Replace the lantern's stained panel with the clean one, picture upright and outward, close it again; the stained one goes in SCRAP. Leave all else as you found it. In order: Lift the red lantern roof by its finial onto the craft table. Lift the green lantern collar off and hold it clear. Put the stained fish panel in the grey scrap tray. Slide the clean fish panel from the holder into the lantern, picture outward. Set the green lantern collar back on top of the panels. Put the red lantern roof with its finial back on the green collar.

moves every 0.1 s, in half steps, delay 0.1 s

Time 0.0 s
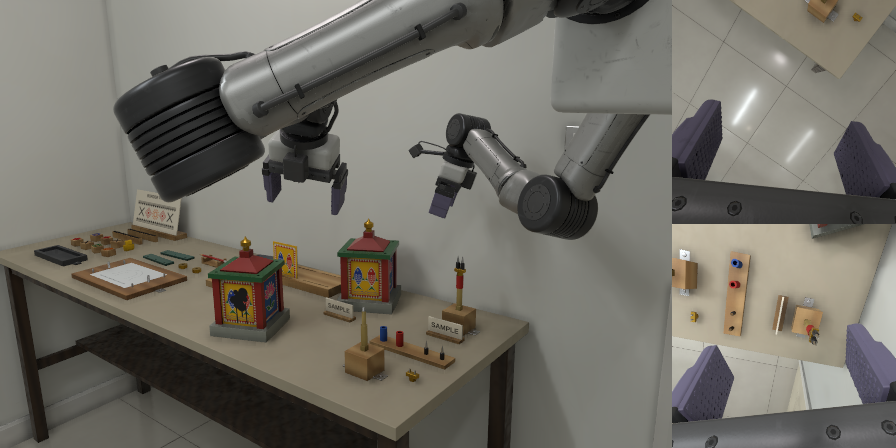C514 R560582576472595514534496594094e595564495 L488554475497591541595516472094e469517377

hold
R500496500 L500494500
R500482500e500482500 L500482500e500482500
R500466500e500464500 L500466500e500464500
R499452501e500454500 L499454501e500454500
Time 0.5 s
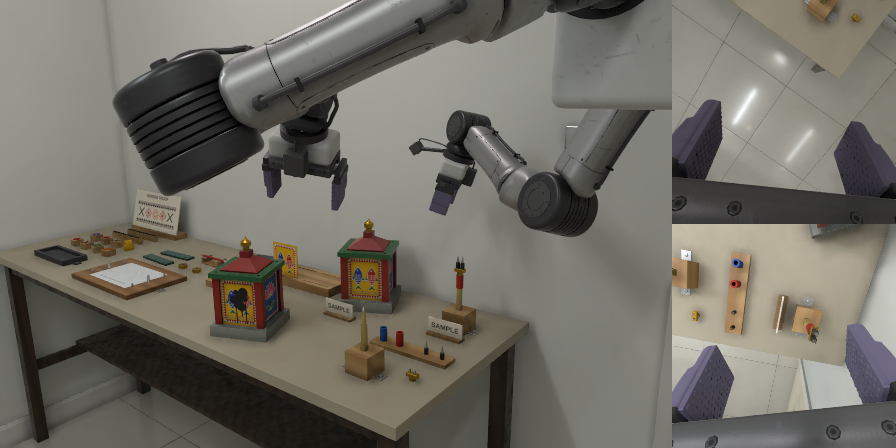C514 R560579576472595514534496594094e595562495 L488551475497591541595516472094e468515377

R500448500e497454503 L500446500e499454501
R500450500e499456501 L500448500e499454501
R500456500e500458500 L500456500e500456500
R500458500e500458500 L500460500e500458500
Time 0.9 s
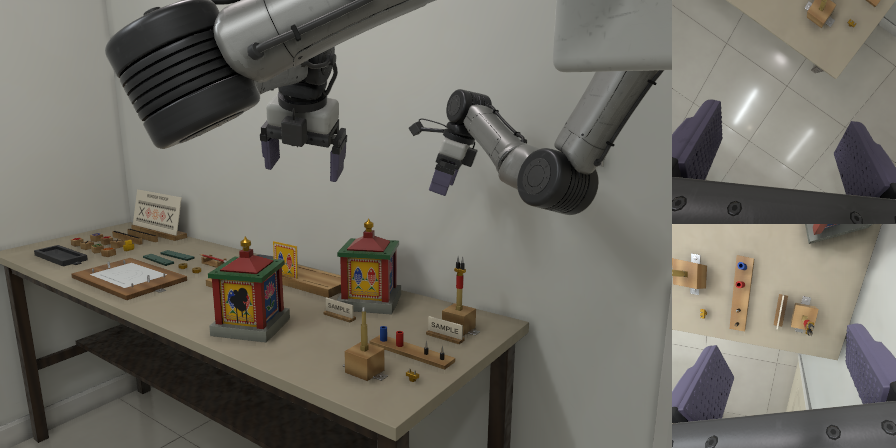C514 R560568576472595514534496594094e594553495 L488540475497591541595516472094e468505377

R500460500e500458500 L500460500e500460500
R500464500e501460499 L500466500e501462499
R500478500e504466496 L500478500e503468497
hold
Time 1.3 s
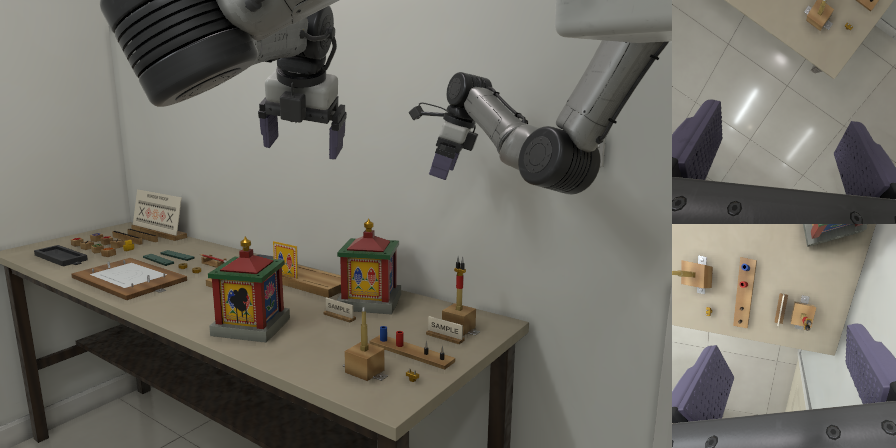C514 R560560576472595514534496594094e595544495 L488532475497591541595516472094e468496377

hold
hold
hold
hold
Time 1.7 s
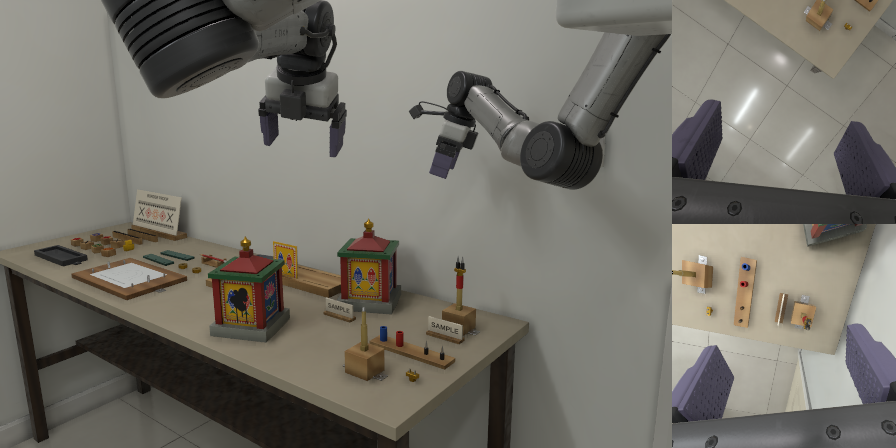C514 R560560576472595514534496594094e595541495 L488532475497591541595516472094e469494377

R497496503503494497500 L506502500501502499500
R493492507507488496500 L513506502502506496500
R487486512513476491500 L524514502503512492500
R481482518517464486500 L535520503505518487500
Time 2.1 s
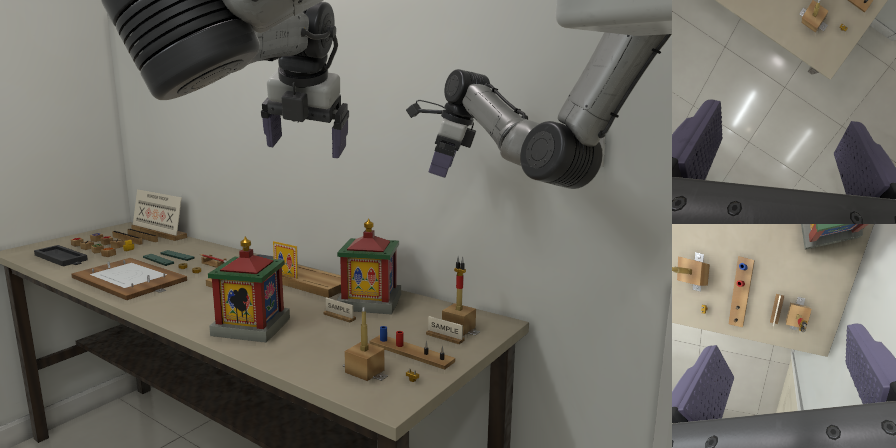C514 R559559577473595516528492596094e595541496 L490532475500591542594514469094e469495377

R474478522523452481500 L548526505506522483500
R471476524529444476500 L556528505509526481500
R471476524531438471500 L561528504513526479500
R471478522529436470500e531494551 L562524502516524479500
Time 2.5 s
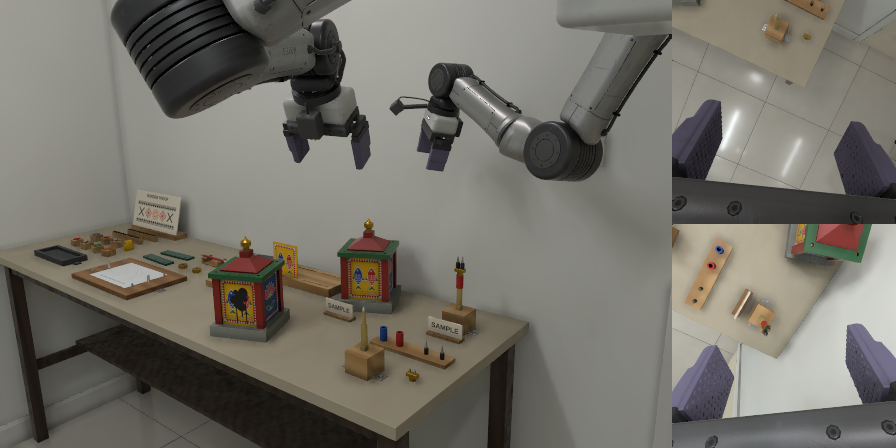C514 R554554582481595526488472595094e599541503 L501538476519587546589505454094e471498376

R473482517528436468500e532492549 L559520502518522478500
R475488515527436464500e530490546 L558518503519520479500
R476492509525436463500e527490543 L555516501520518481500
R478494509524438461500 L555514501520516481500
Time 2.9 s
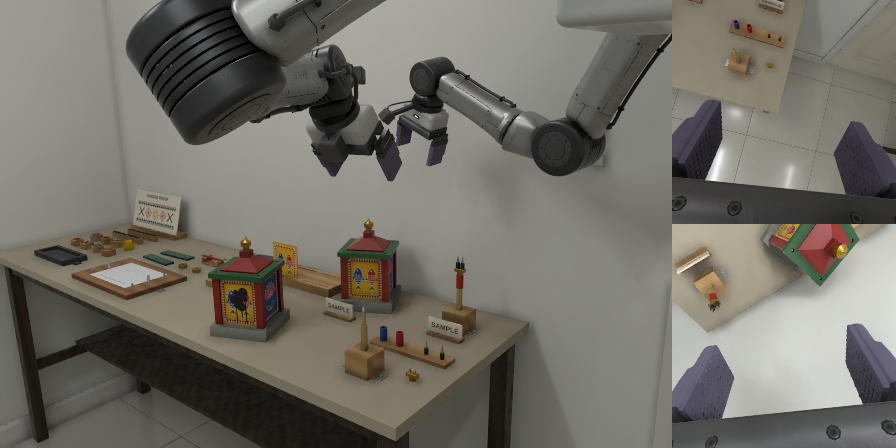C514 R548551585490592538438465570094e605539514 L514543477539576552580499441094e474504374

R481498506523440460500 L551510499522514482500
R483502502521438458500 L550508500523512481500
R485506498520438457500 L547508500525508482500
R486510497519440455500 L544508500523504484500
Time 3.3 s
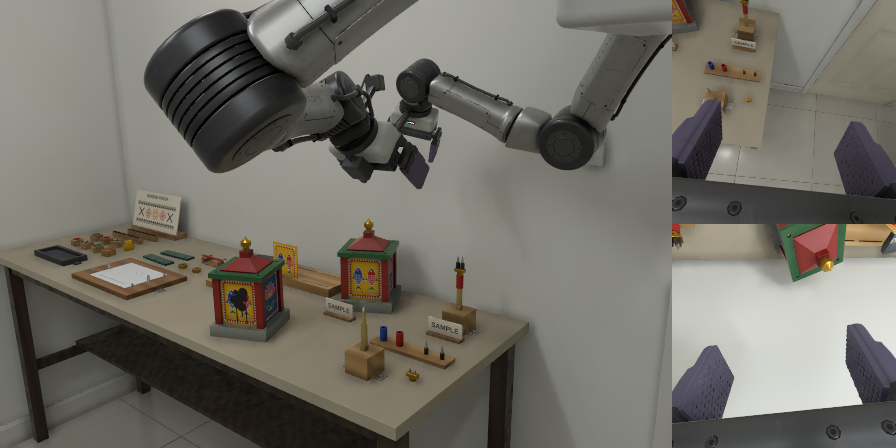C514 R544551586498586551406481528094e611537522 L525545477554560559574499433094e478509371

R486512494519442455500 L540506499522502485500
R488514490517442454500 L538506497523500487500
R491518487517442451500e523484531 L536506494523498487500
R493520484516442450500 L533506494522496488500
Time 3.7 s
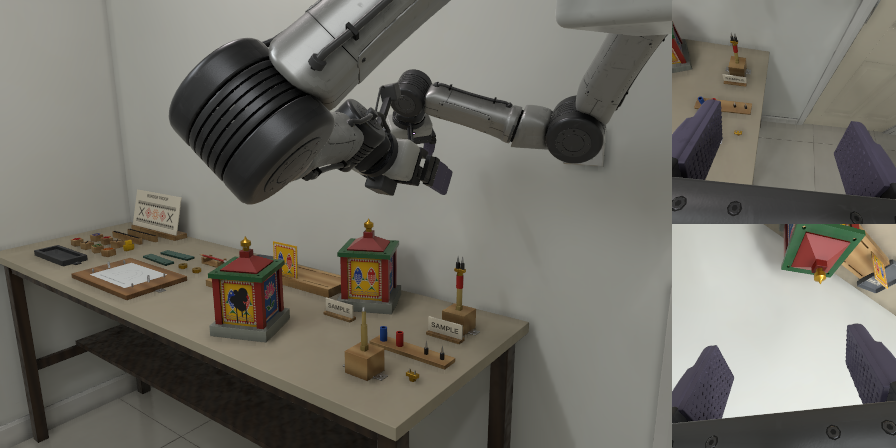C514 R541553585502578562403515483094e615534528 L533546476561542567573503432094e483515367

R492522480513442450500 L531508495520494489500
R491526476513442450500 L531510493519492491500
R494528470513442450500 L527510491517488492500
R494530464512442451500 L526510490514486492500
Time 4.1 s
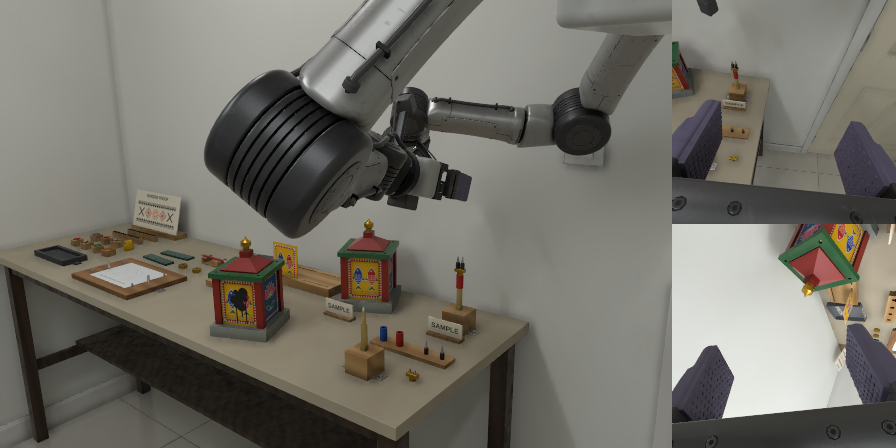C514 R539559579501569572437556447094e620530534 L541548474558526577578507438094e493522361

R493532460512444451500 L524512488513486493500
R493532457512444451500 L523516487512484495500
R493534449510442449500 L523518484510482496500
R495536445510442449500e507490513 L525520482509482497500
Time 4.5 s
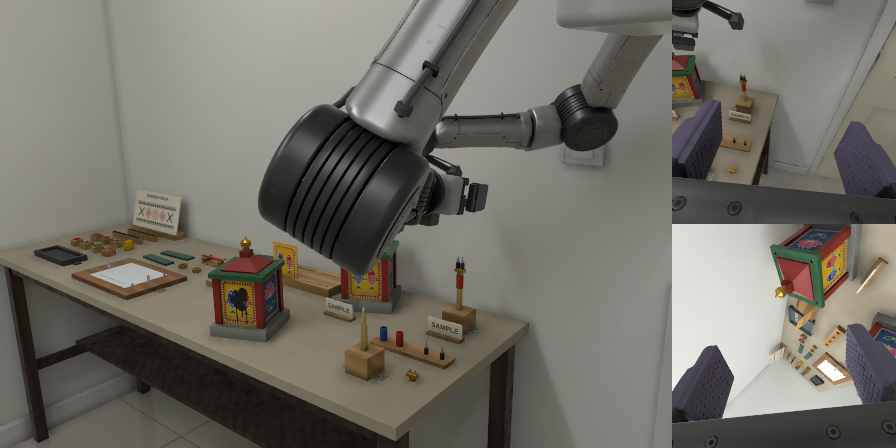C514 R538565571495564576481574436094e622529536 L545551472551517584584509447094e501527356

R497538438510440449500e505490512 L525522480504482499500
R495538430510440452500e504494507 L523526478500482500500
R497538423512440454500 L524526475499480501500
R499536416512438454500 L528528471497480503500
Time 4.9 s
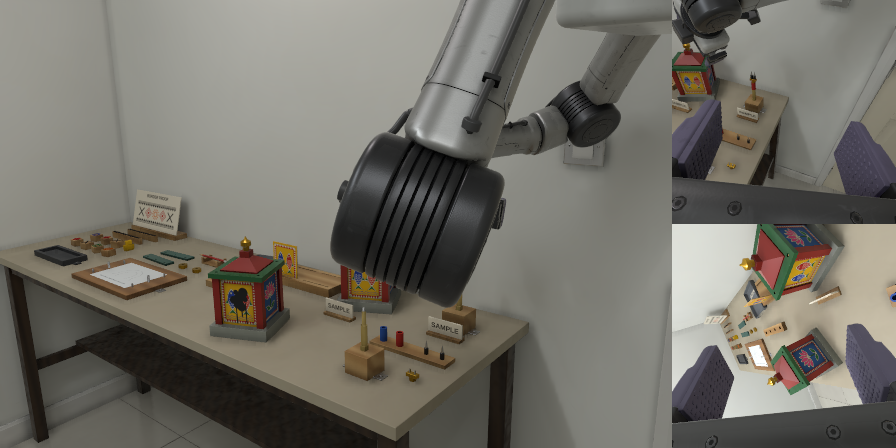C514 R537574557484562577538576447094e622527538 L550556468539515591591510459094e513531349

R503536410510438455500 L531532469494482503500
R502536402509436456500 L531534466491482503500
R505534397509436459500 L532536462487484504500
R508530391510434461500 L534536457486486505500
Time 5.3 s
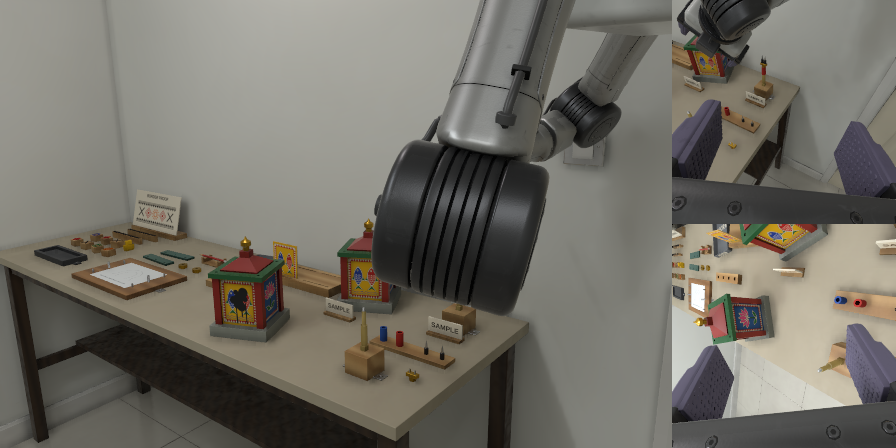C514 R537581537469564570579558481094e622528538 L557563460525520595596510472094e520531343

R514528386511432462500e486500497 L537538455481488506500
R521526379511432465460e483500497 L546538449480490505460
R524520376510432469460e482504492 L546536449477492505460
R527514374509432472460e481504491 L550534445474494505460
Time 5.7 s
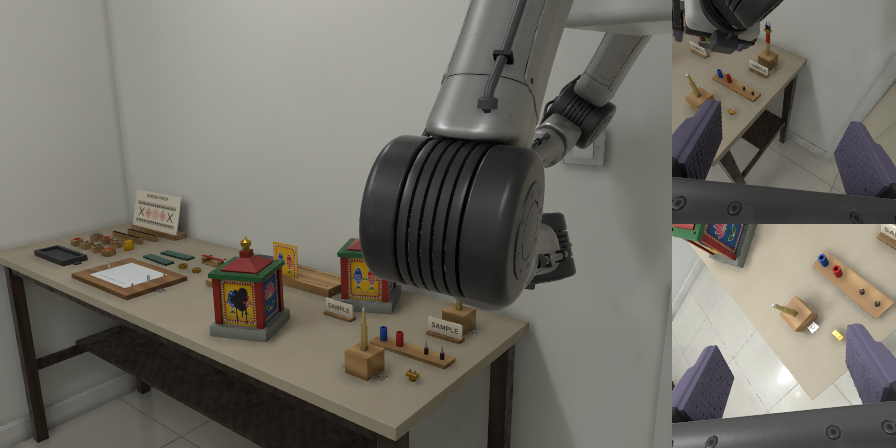C514 R541587511455569557589534529094e620528537 L566571450516533593597511479094e518529341

R533510374509432475460 L553532442473496506500
R538506374509432478500 L556530440474500505500
R544502374511430479500 L560526436473502503460
R550496377509430483500 L562522434472504505460
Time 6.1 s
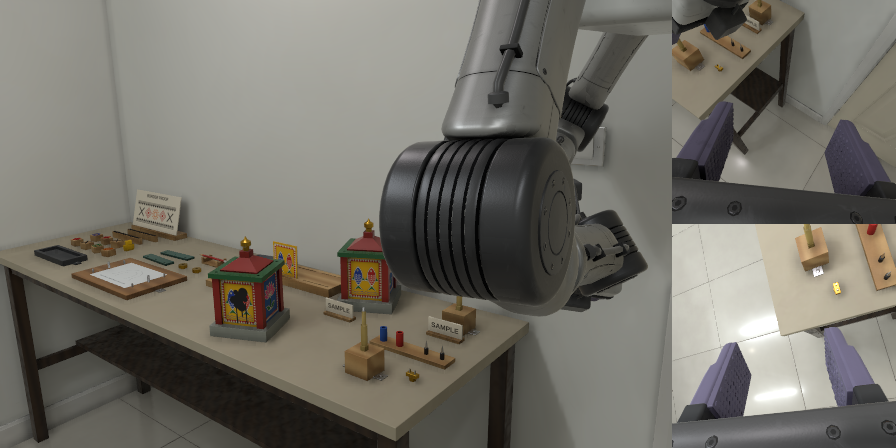C514 R549589484444575536567515573058e615529534 L577578437513552585597511479072e522529339

R555490380509432486500e467504485 L565518432470508503460
R559486382509432489500 L569516430472510502465
R562480388509434492500 L568510429472512502500
R566478398507436493500 L568506432472514499500
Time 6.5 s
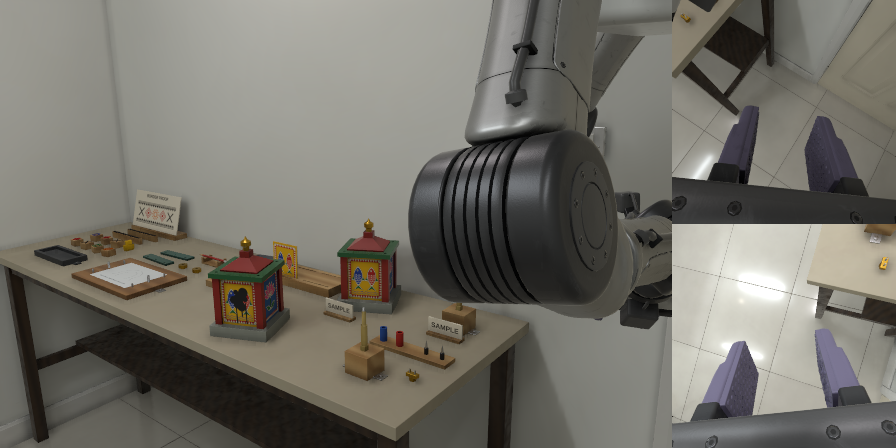C514 R561587458439579511523504597050e609531531 L591582422516569571596508471036e526528336

R561478416504446496500e495510480 L559502440476514498500
R549480435503456497500e509514483 L547498451482512498500
R537486457501470499500e512512489 L534498466487508498500
R521492475500482500500e510508493 L519498479493506498500
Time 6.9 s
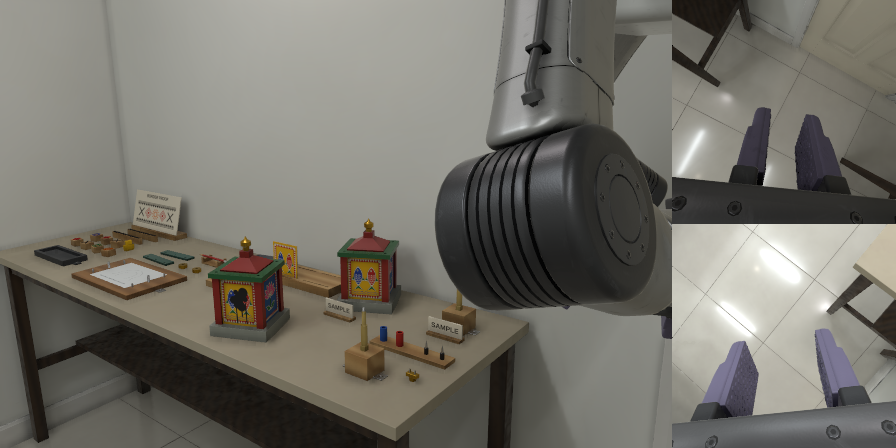C514 R573582441441581491485500599050e606533526 L603582410522579557592501462024e530528334

R509496489500492500500e509504497 L509498492
L503500497
L500500500499500501500
hold
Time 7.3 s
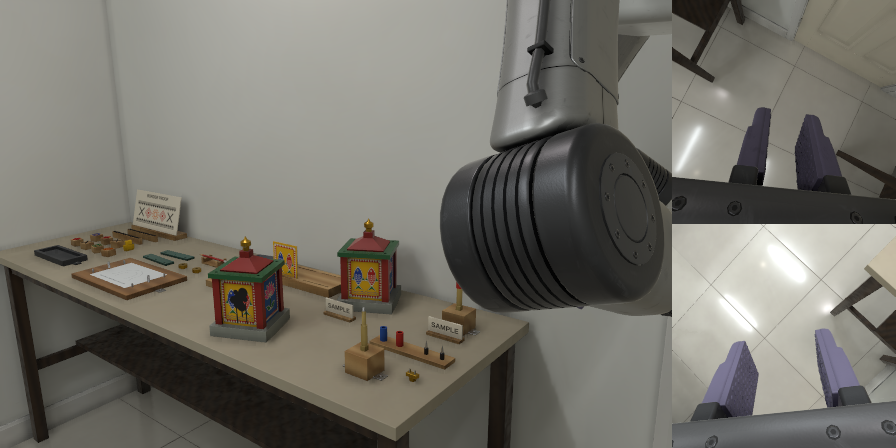C514 R575581438442581488480500598050e608534525 L605582408524580555592500460024e531528333

hold
hold
B501500498
B503500493
B506500488
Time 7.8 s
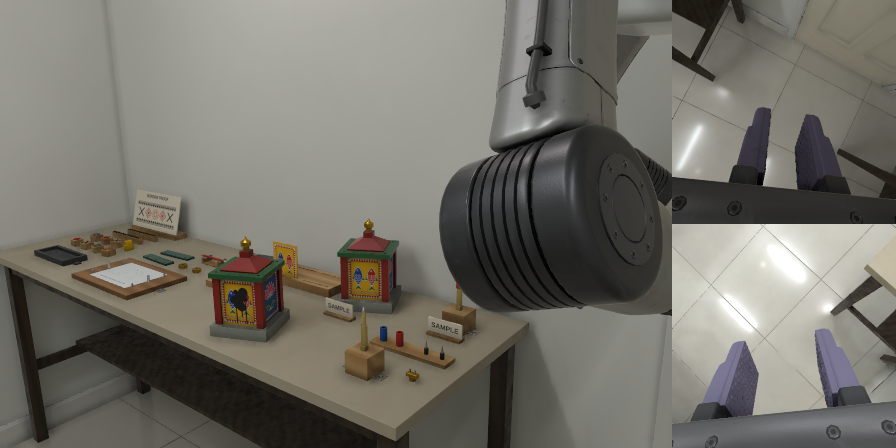C514 R575581439442581488480500598050e608534525 L605581408524581554592500460024e531529334

B508500484
B510500479
B513500474
B516501470
